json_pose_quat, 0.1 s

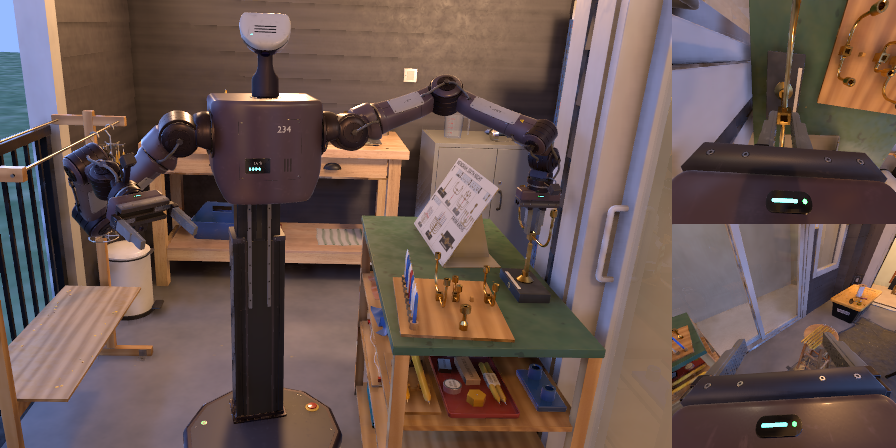R 493 -266 324, 77 54 -34, 58 -81 3, 110. L 253 733 187, 0 0 -100, -24 -97 0, 19. Base. Camera 1600 -259 725, -90 27 -33, 28 96 4
{"right": {"position": [0.493, -0.266, 0.324], "rotation": [0.164, -0.776, -0.256, -0.552], "gripper": 0.110}, "left": {"position": [0.253, 0.733, 0.187], "rotation": [0.002, 0.992, -0.123, 0.000], "gripper": 0.019}, "base": [0.000, 0.000, 0.000]}

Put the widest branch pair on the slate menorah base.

{"right": {"position": [0.492, -0.265, 0.325]}, "left": {"position": [0.254, 0.733, 0.170], "gripper": 0.000}}
